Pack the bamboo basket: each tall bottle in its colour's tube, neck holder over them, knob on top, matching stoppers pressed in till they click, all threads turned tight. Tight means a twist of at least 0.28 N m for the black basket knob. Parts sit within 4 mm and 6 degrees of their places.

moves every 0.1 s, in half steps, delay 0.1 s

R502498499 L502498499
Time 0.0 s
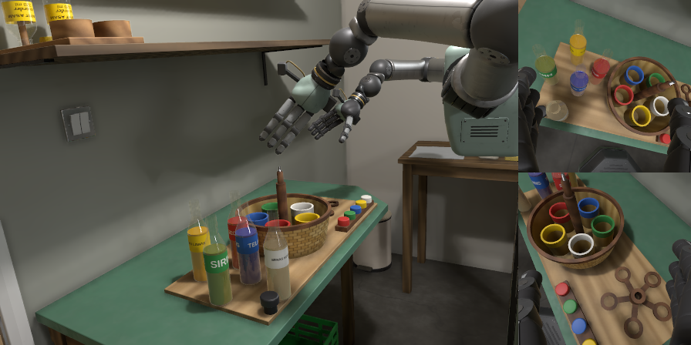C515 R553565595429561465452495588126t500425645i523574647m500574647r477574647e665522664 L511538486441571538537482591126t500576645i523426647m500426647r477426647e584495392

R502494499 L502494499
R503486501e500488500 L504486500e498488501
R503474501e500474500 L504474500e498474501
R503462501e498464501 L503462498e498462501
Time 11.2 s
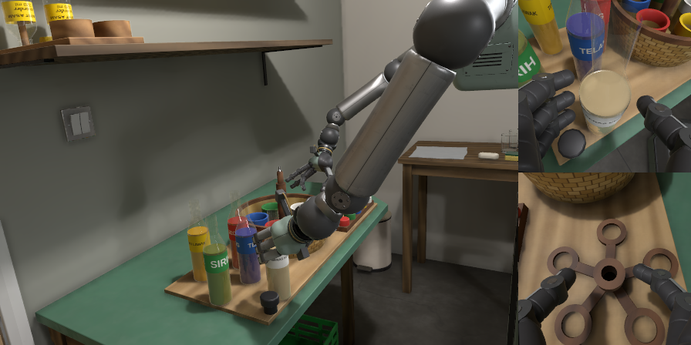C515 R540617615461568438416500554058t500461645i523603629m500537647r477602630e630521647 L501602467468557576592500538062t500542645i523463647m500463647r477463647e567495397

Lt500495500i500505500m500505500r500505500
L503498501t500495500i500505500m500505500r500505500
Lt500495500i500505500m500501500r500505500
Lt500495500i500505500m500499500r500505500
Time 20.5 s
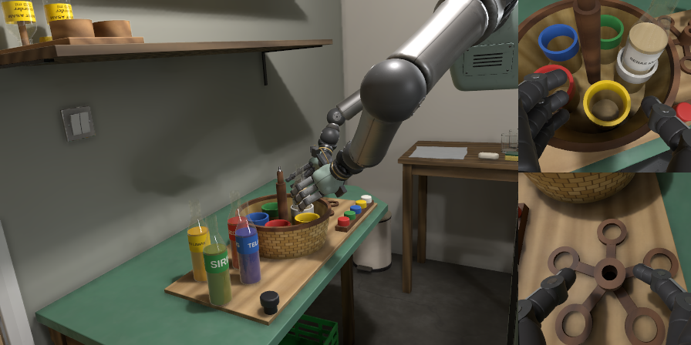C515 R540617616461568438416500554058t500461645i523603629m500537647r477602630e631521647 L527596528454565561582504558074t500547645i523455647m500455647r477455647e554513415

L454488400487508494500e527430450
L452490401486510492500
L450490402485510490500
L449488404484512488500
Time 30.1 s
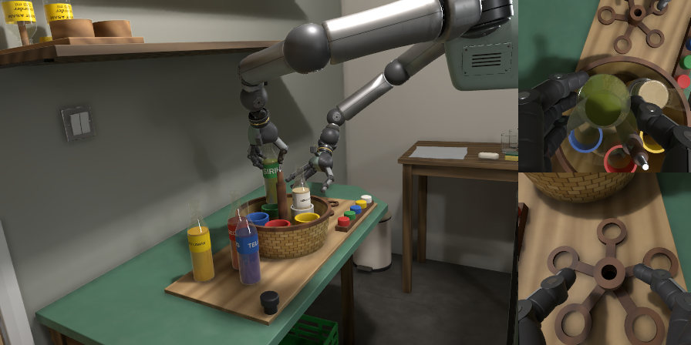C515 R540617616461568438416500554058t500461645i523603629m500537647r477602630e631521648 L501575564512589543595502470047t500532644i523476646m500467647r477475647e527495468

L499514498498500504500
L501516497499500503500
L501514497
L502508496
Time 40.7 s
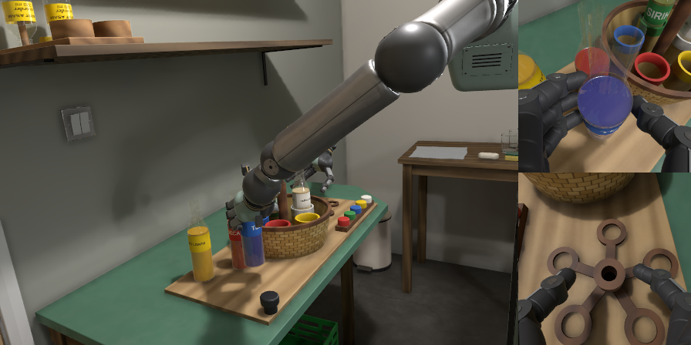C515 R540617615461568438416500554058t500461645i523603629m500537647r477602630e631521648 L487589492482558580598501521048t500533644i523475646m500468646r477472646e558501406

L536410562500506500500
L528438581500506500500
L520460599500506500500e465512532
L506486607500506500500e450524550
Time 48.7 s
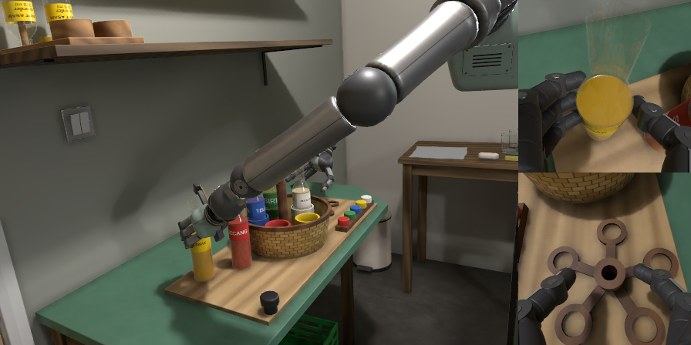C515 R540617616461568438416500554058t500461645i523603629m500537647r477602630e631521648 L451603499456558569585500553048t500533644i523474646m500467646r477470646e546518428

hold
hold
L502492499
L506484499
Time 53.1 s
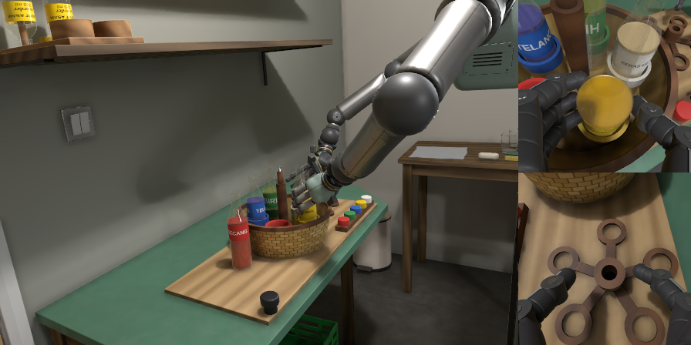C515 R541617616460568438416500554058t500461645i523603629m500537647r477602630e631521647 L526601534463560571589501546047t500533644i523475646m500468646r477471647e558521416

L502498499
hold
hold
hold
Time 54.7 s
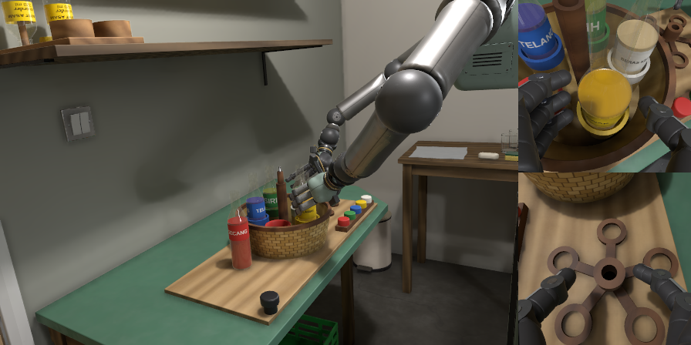C515 R540617616461568438416500554058t500461645i523603629m500537647r477602630e631521647 L528600532463560570589502546071t500545644i523457646m500456647r477459647e559519413

L495478436503496501500
L472482435i500501500
L449486439501496502500
L429488444503494501500
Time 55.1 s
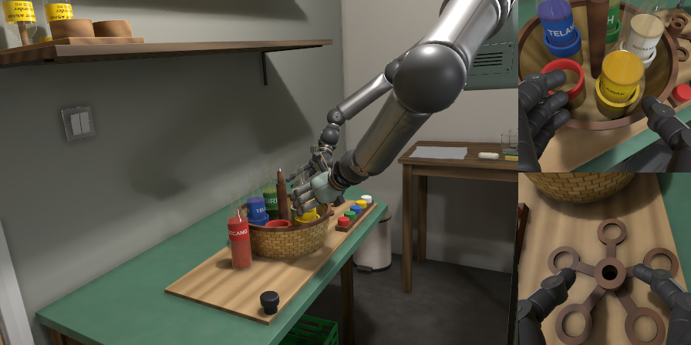C515 R541617615460568438416500554058t500461645i523603629m500537647r477602630e630521647 L526596518461559570588501547074t500547645i523454647m500455647r477456647e563510405

L417492449503494501500
L408494452
L406494457501496502500
L406494462
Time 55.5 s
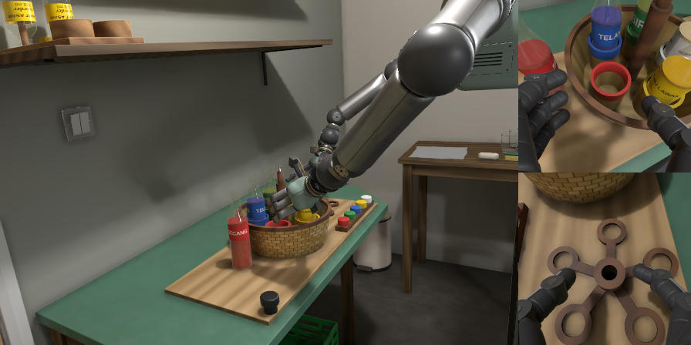C515 R540617615461568438416500554058t500461645i523603629m500537647r477602630e630521647 L508594507458558570586501551074t500547645i523455647m500455647r477456647e563504402

L414498467500496500500e481502515
L428498475e481502515
L445498481500498500500
L472500488
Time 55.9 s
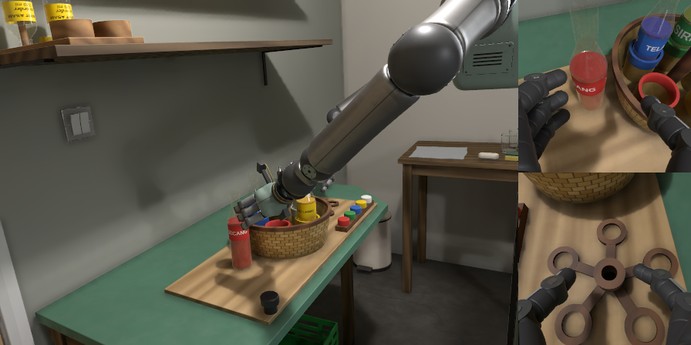C515 R540617615461568438416500554058t500461645i523603629m500537647r477602630e630521647 L489594500456558569585501553074t500547645i523455647m500455647r477456647e560504405

L491498496
hold
hold
hold
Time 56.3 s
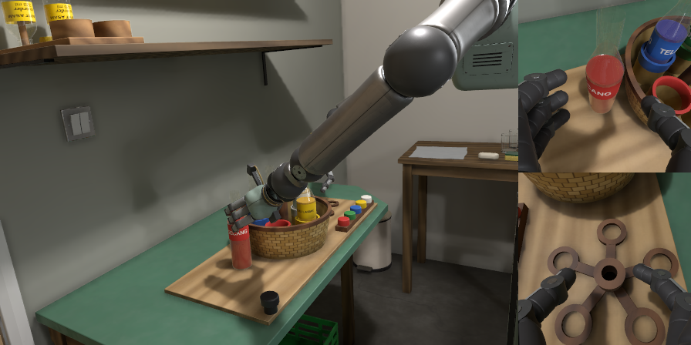C515 R540617615461568438416500554058t500461645i523603629m500537647r477602630e631521647 L485594498456558569585501553074t500547645i523455647m500455647r477456647e559505405

L503498501
R500508500t500503500m500497500r500501499 L500502507t500498500i500503500m500503500r500503500
R498530497t500505500m500495500 L489512520t500496500i500505500m500505500r500505500
R496546493501500502500t500505500m500495500 L477524536i500505500m500505500
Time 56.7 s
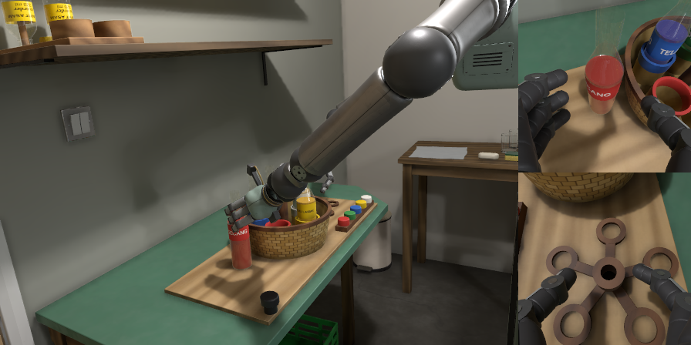C515 R540619616460568438416500554056t500462645i523603629m500536647r477602630e630521647 L484595499456558569585501553072t500546645i523456646m500456647r477457647e559505406

R493546492t500505500m500495500 L471532549t500496500i500505500m500505500r500505500
R494532494t500505500m500495500 L472530548t500496500i500505500m500505500r500505500
Rt500505500m500495500 L480522537t500496500i500505500m500505500r500505500
Rt500505500m500495500 L490512522501498502500t500495500i500505500m500505500r500505500
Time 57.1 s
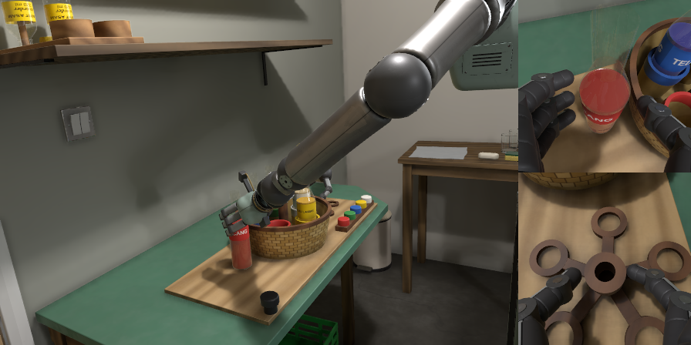C515 R539628614460568439416499554044t500468645i523603629m500530647r477601631e625526641 L478601509456558569585501553062t500542645i523462647m500462647r477463647e554513414

R504496500t500505500m500495500 L498502508t500495500i500505500m500505500r500505500
Rt500505500m500495500 L503500501500500500500t500495500i500505500m500505500r500505500
Rt500505499i500499501m500491498r500501499 Lt500495500i500505500m500500499r500505500
Rt500517494i500496504m500472489r500499501 Lt500495500i500505500m500499500r500506500
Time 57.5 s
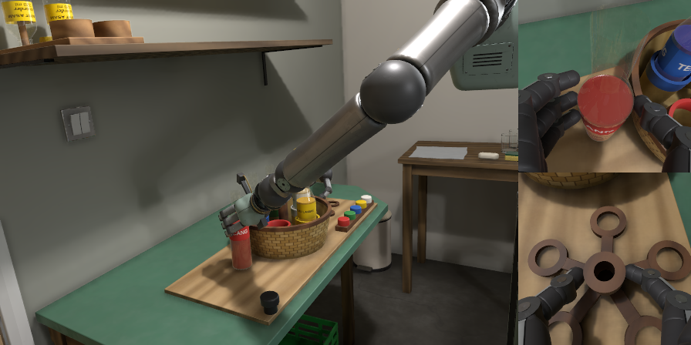C515 R539627614460568439416499554038t500471645i523603629m500527647r477601631e625527641 L477603511456557569584501554053t500537645i523468647m500467647r477468647e553516417

Rt500529488i500494505m500457477r500496504 L503498501t500500499i500505500r500501500
Rt500532485i500494505m500454473r500493506 Li500505500
Rt500533485i500494505m500453473r500493506 Li500505500
Ri500494505r500494505 Li500505500
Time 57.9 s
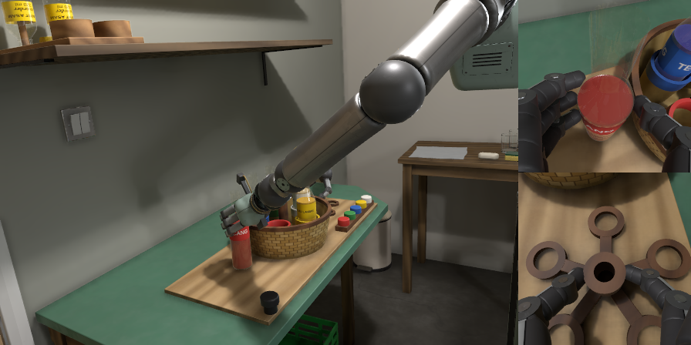C515 R539627614460568439416499554034t500473644i523597634m500525646r477596635e625527641 L477603511456557569584501554054t500537645i523473647m500465647r477469647e553516417

Ri500493505r500495504 Lt500488498i500505499m500506499r500507498
Lt500474494i500510497m500513498r500513497
Lt500464487i500516494m500518496r500518495
Rt500531486i500495503r500499501 Lt500467488i500517494r500518495
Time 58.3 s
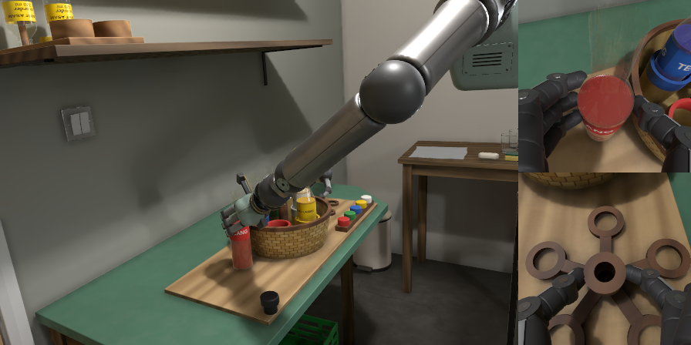C515 R539627614460568439416499554034t500474644i523590639m500525646r477590640e625527641 L477603511456557569584501553048t500534645i523475647m500468646r477470646e553516417

Lt500467488i500519494m500519496r500521495
Ri500495503 Li500520494
hold
hold
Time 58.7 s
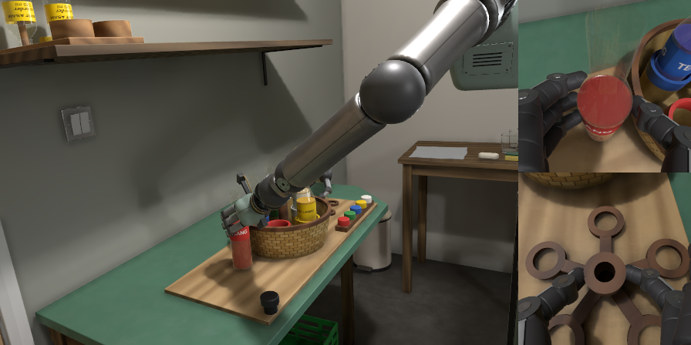C515 R539627614460568439416499554034t500474644i523585642m500525646r477589640e625527641 L477603511456557569584501554047t500533644i523475647m500468646r477471647e553516417

Ri500498501
hold
hold
R504498500i500498501
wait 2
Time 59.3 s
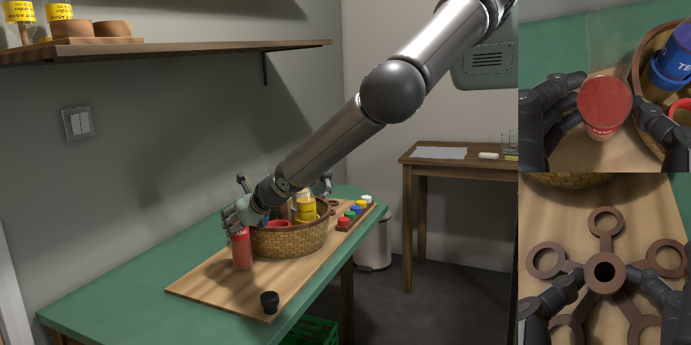C515 R539627614460568439416499554034t500474644i523583643m500525646r477589640e625527641 L477603511456557569584501554047t500533644i523475647m500468646r477471647e553516417

hold
L503492501
L502482499
L498452492501502502500
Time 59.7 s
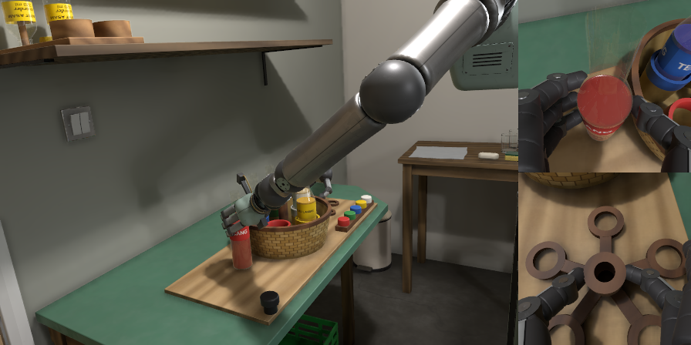C515 R539627614460568439416499554034t500474644i523582644m500525646r477589640e626527641 L477603511456558569584501554047t500533644i523475647m500468647r477471647e553515417

L496422481500506500500
L503400477500508500500e503438466
L513392483500510500500
L527398498500514500500
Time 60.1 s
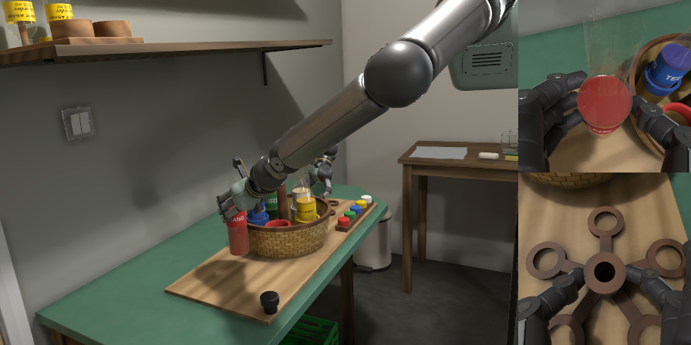C515 R539627614460568439416499554034t500474644i523582644m500525646r477589640e626527641 L476589507458558570586501551047t500533644i523475647m500468647r477471647e554506411

L541410515498518501500
L558440536497518499500
L569464552499518498500
L577492562500516500500
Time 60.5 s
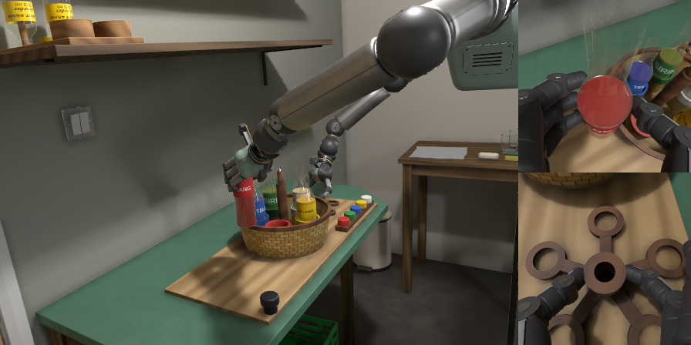C515 R539627614460568439416499554034t500474644i523582644m500525646r477589640e626527641 L485571510466559574591501541047t500533644i523475647m500468647r477471647e557497405

L574512561500512500500
L569530552500510500500
L552532537500506500500
L531522521
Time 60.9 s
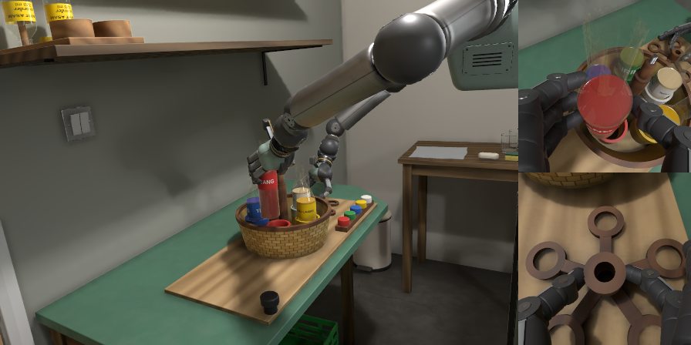C515 R539627614460568439416499554034t500474644i523582644m500525646r477589640e626527641 L500573523474559576595501531047t500533644i523475647m500468647r477471647e556500407

hold
hold
hold
L503508498498502501500
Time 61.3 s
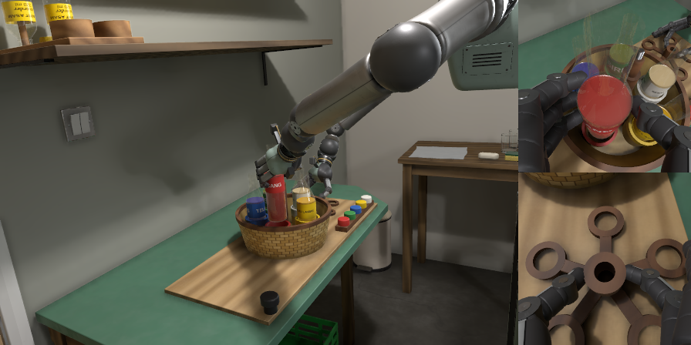C515 R539627614460568439416499554034t500474644i523582644m500525646r477589640e626527641 L504576526475559577595501530047t500533644i523475647m500468647r477471647e555503408

L503518498497502502500m500519494r500519494
L503524498
L502530499e493512511
L503548498e491520517
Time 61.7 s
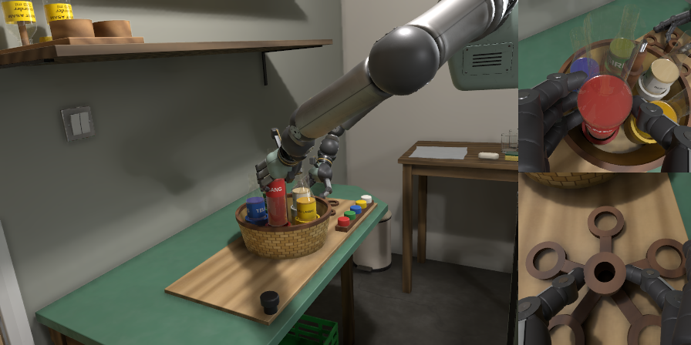C515 R539627614460568439416499554034t500474644i523582644m500525646r477589640e626527641 L504580525475560576596502529046t500533644i523475647m500468646r477472647e555504409

L502564499501498502500e492532523
L503572498
L502562499
L503546498
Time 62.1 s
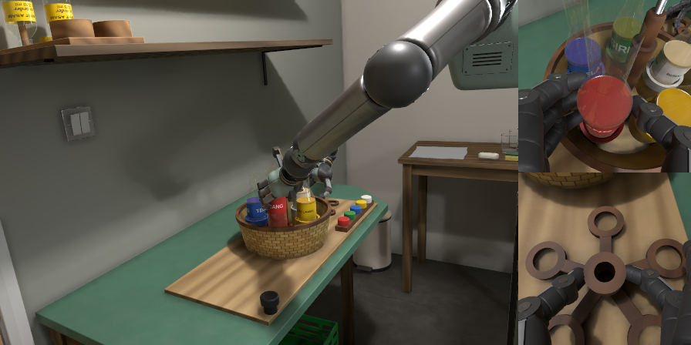C515 R539627614460568439416499554034t500474644i523582644m500525646r477589640e625526641 L504593525475560576595502530046t500533644i523475647m500468646r477472647e554510413

L504528500
L504510500
hold
hold
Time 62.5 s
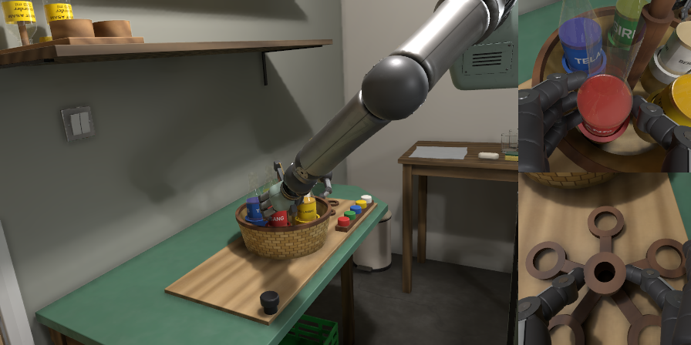C515 R539627614460568439416499554034t500474644i523582644m500525646r477589640e625527641 L504601525475560576595502530046t500533644i523475647m500468646r477472647e554514415

L502500499
Lt500475493i500515496m500515497r500515497
R502496499 Lt500491498i500505499m500505499r500505499
Lt500501500i500499500m500499500r500499500
